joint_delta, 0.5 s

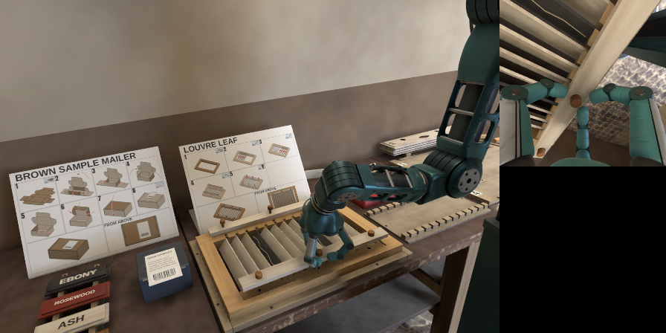R joints -94 4 100 -37 -97 -105, 113 333 869, -5 -1 -100, -98 -20 5, 31, tips 0 -32 137, 17 10 133, -17 10 134. Torso joints 776. Base. Camera -435 578 1369, 91 -15 -38, -19 -98 -8

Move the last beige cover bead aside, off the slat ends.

R487499502498491509485t500513494i494496496m507496495 B500500500
